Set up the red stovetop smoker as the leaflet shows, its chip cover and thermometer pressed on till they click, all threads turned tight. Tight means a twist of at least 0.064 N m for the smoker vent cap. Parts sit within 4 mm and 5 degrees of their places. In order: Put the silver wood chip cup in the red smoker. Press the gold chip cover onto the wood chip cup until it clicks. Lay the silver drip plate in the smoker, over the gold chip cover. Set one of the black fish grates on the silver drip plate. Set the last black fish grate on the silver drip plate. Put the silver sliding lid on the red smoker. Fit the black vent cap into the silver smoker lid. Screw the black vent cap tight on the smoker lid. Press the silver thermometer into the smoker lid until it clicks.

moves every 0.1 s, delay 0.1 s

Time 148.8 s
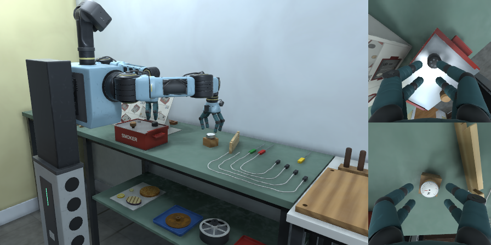C516 R535604602500600501573500432060t519462631i519538631m481538631r481462631e515541528 L456593618500600500499500400026t519521630i519479631m481479631r481521631e386533654

L445496542
L444497543
L444498543e435502504
L445498543e435502499
L445498543
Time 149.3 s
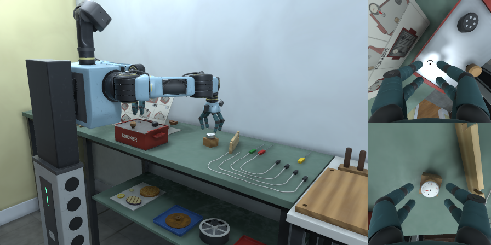C516 R534604602500600501573500432060t519462631i519538631m481538631r481462631e515541528 L435591636501600500499500400026t519521631i519479631m481479631r481521631e359534658

L445498543
L444498543
L444498543
L445498542
L448498541
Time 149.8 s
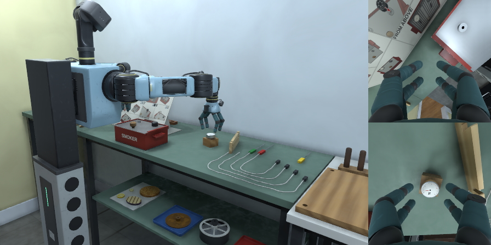C516 R534604602500600500573500432060t519462631i519538631m481538631r481462631e515541528 L416590652501600499498500400026t519521631i519479631m481479631r481521631e339536654

L454498536
L461498530
L471499522
L480499514
L489499507
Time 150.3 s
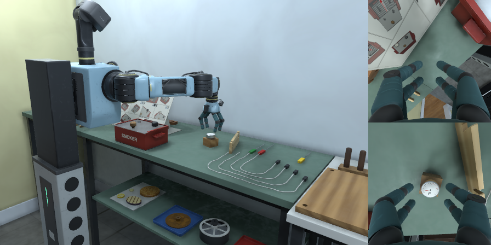C516 R534604602500600500573500432060t519462631i519538631m481538631r481462631e515541528 L398590666500600500498500400026t519521631i519479631m481479631r481521631e324539647

hold
hold
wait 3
L500500499
L501500498
hold
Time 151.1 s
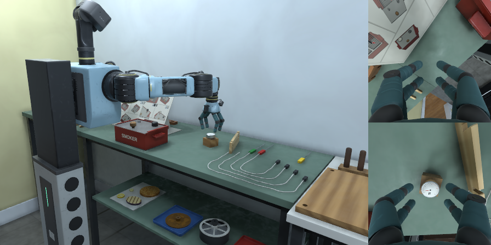C516 R534604602500600500573500432060t519462631i519538631m481538631r481462631e515541528 L396590668500600500499500400026t519521631i519479631m481479631r481521631e322539646

hold
hold
hold
R499506498t500505500i500495500m500495500r500505500
R499513497
R499517497t500505500i500495500m500495500r500505500
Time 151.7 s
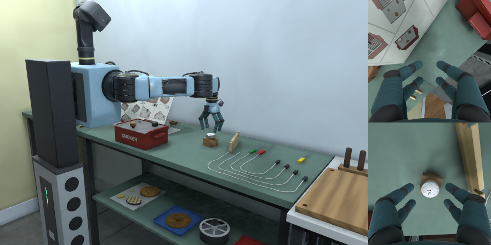C516 R534606602500600500573500432054t519465631i519535631m481535631r481465631e515542528 L396590668500600500499500400026t519521631i519479631m481479631r481521631e323539646

R499517497t500505500i500495500m500495500r500505500
R500515498t500505500i500495500m500495500r500505500
R500513498t500505500i500495500m500495500r500505500
R500510498t500505500i500495500m500495500r500505500
R499507498t500505500i500495500m500495500r500506500
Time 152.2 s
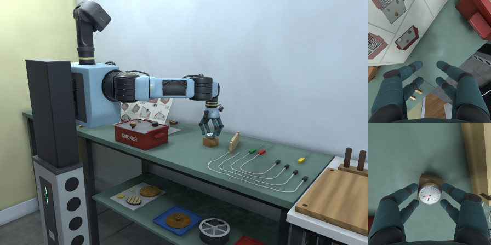C516 R534612602500600500573500432040t519472631i519529631m481529631r481471631e515544528 L396590668500600500499500400026t519521631i519479631m481479631r481521631e323539646

Rt500506500i500494500m500495500r500506500
Rt500506500i500494500m500494500r500506500
R500500499t500506500i500494500m500494500r500506500
Rt500501500i500499500m500499500r500506500
Rt500507497i500489496m500489496r500511496
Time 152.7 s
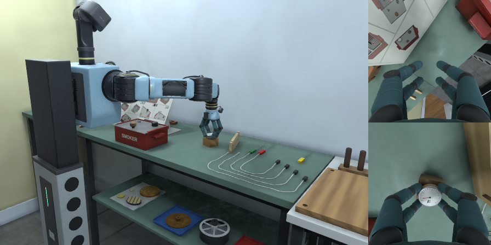C516 R534613602500600500573500432029t519478632i519524632m481524632r481478632e515545528 L396590668500600500499500400026t519521631i519479631m481479631r481521631e323539646

Rt500521490i500468485m500468485r500530485
Rt500532483i500454470m500454470r500544470
Rt499533481i500452465m500452465r500546466
Rt499531482m500453466
hold
hold
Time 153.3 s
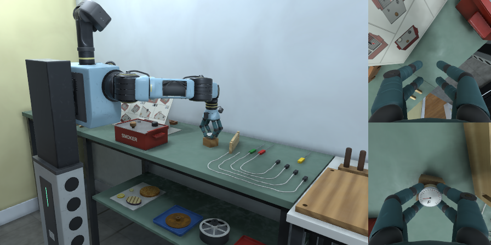C516 R534613602500600500573500432022t520483629i519521630m481521630r481481630e515545528 L396590668500600500499500400026t519521631i519479631m481479631r481521631e323539646

hold
hold
R500499498
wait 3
R500492499
R500484499
R500470499
R498460499
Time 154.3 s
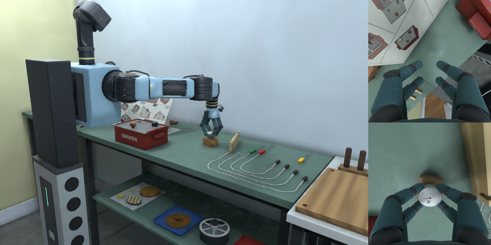C516 R534609602501600501573500432022t520483629i519521630m481521630r481481630e515543527 L396590668500600500499500400026t519521631i519479631m481479631r481521631e323539646

R488456502
R476458506499499500500t498530484
R459467511499498500500
R445475515499497500500
R436483517500496501500
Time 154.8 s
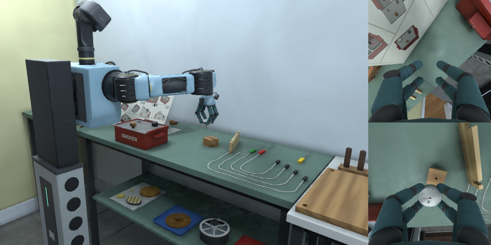C516 R526595604501600500574499433022t519482629i519521630m481521630r481481630e515538528 L396590668500600500499500400026t519521631i519479631m481479631r481521631e323539646

R432488519500495501500
R431491519500495501500
R430493519500494500500e487492529
R430493519500493500500
R430493518500492501500
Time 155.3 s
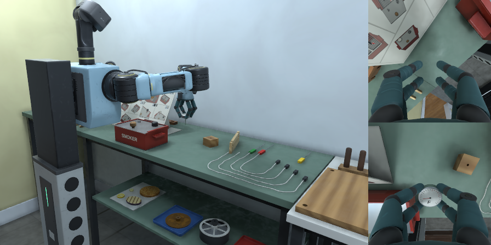C516 R499590613501600500579499438022t519482629i519521630m481521630r481481630e512535536 L396590668500600500499500400026t519521631i519479631m481479631r481521631e323539646

R430493518500492501500
R431493518500492501500
R431494519500492501500
R431494519500493501500
R432494518500494501500
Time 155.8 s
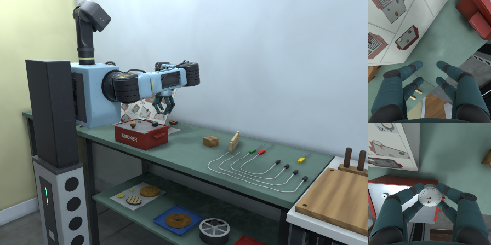C516 R468588623501600499586499448022t519482629i519521630m481521630r481481630e501533554 L396590668500600500499500400026t519521631i519479631m481479631r481521631e323539646

R435495517500495500500
R441497515501496500500
R449498513501497500500
R458500510
R468502508
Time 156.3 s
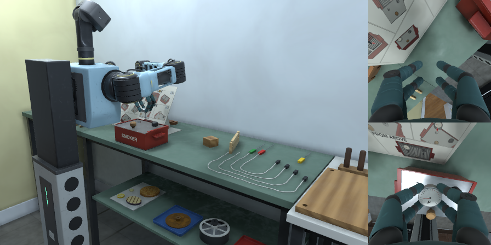C516 R447587629501600499588499453022t519482629i519521630m481521630r481481630e490532564 L396590668500600500499500400026t519521631i519479631m481479631r481521631e323539646

R479504505501499501500
R488505502
R495504500i501453465m501453465r501545466
hold
hold
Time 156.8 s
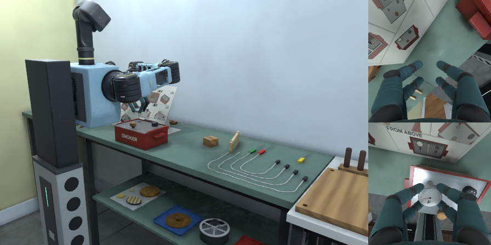C516 R439588632500600500589500454022t519482629i519520630m481521630r481481630e483533569 L396590668500600500499500400026t519521631i519479631m481479631r481521631e323539646

R500500498
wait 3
Rt498529484i501453465m501453465r501545466
R501499498i501453465m501453465r501545466
Ri501453465m501453465r501545466
Ri501453465m501453465r501545466
Ri501453465m501453465r501545466
Ri501453465m501453466r501545466
Rt499529485i501453465m501453466r501545466
Ri501453465m501453465r501545466
R500500499499500499500i501453465m501453465r501545466
R499501499
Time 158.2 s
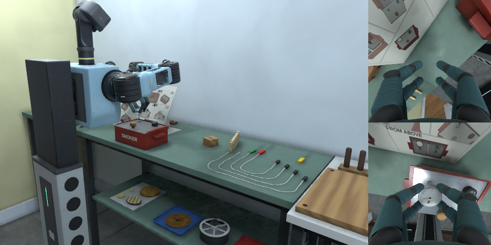C516 R440588631500600500589500454022t520482629i519520630m481520630r481481630e484533569 L396590668500600500499500400026t519521631i519479631m481479631r481521631e323539646

R499503499498499499500i501453465m501453465r501545466
R499505499i501453465m501453465r501545466
R500510499i501453465m501453465r501545466
R500514499i501453465m501453465r501545466
R500518498i501453465m501453465r501545466
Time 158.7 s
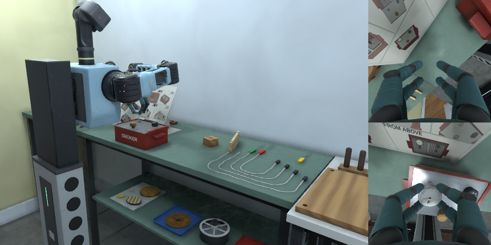C516 R439591632501600498589498454022t520482629i519520630m481520630r481481630e482534569 L396590668500600500499500400026t519521631i519479631m481479631r481521631e323539646

R500520498i501453465m501453465r501545466
R500519498i501453465m501453465r501545466
R500516498t498529485i501453465m501453465r501545466
R500513498i501453465m501453465r501545466
R499512498i501453465m501453465r502545466
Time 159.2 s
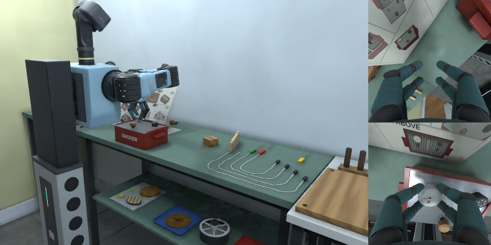C516 R439599632501600498589498454022t519482629i519520630m481520630r481481630e482538570 L396590668500600500499500400026t519521631i519479631m481479631r481521631e323539646

R500511499i502453465m502453465r502545466
R500513499i502453465m502453465r502545466 L500500499
R500514499t499531482i500454466m500454466
R500514499
R500511499
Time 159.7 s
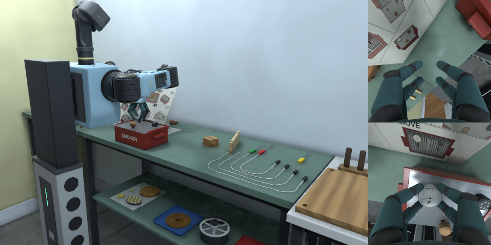C516 R439600632501600499589498454022t520483629i519520630m481521630r481482630e482538570 L396590668500600500499500400026t519521631i519479631m481479631r481521631e323539646

R500506498
R500502498
R500499498
R500497498
hold
hold
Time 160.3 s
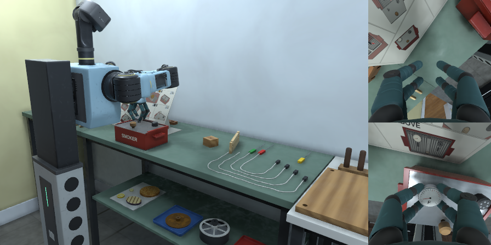C516 R439599632501600498589498455021t520483629i519521630m481521630r481482630e482538570 L396590668500600500499500400026t519521631i519479631m481479631r481521631e323540646

hold
R500498498t499517493i500473487m500473487r500526487
Rt500501500i500501500m500501500r500501500
R500494498t500498500i500502500m500502500r500498500
R500487498t500496500i500503500m500503500r500496500
R499478497t499490500i500508500m500508500r500489500
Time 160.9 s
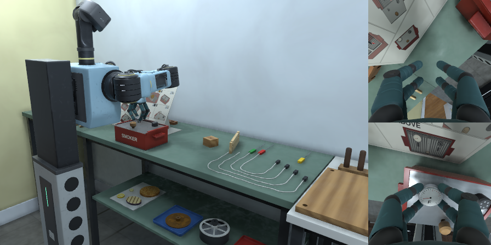C516 R439599632501600498589498454026t520481630i519524631m481524631r481480630e482538570 L396590668500600500499500400026t519521631i519479631m481479631r481521631e323539646

R497470495t499488501i500509500m500509500r500488500
R492467488i500507500m500507500r500491500
R487465482t499496501i500503500m500503500r500496500
R484469478
R485474479
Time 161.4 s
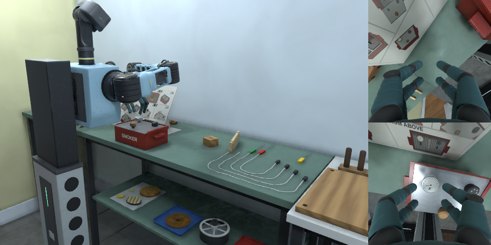C516 R437588629501600498589498454048t519468631i519532631m481532631r481468631e483533569 L396590668500600500499500400026t519521631i519479631m481479631r481521631e323539646

R489481483
R492487488
R496493493
hold
R499499497
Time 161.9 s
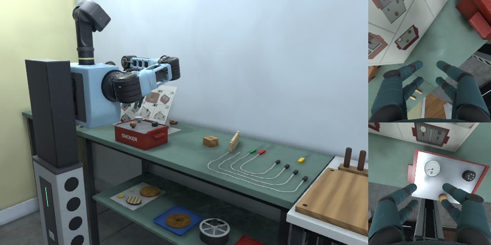C516 R432580623501600498589498454048t518468631i519532631m481532631r481468631e484529568 L396590668500600500499500400026t519521631i519479631m481479631r481521631e323539646

hold
hold
hold
hold
hold
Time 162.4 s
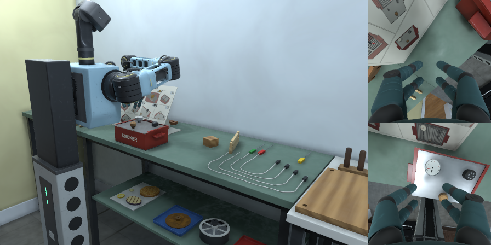C516 R432580623501600498589498454048t518468631i519532631m481532631r481468631e484529568 L396590668500600500499500400026t519521631i519479631m481479631r481521631e323539646

hold
hold
hold
hold
hold
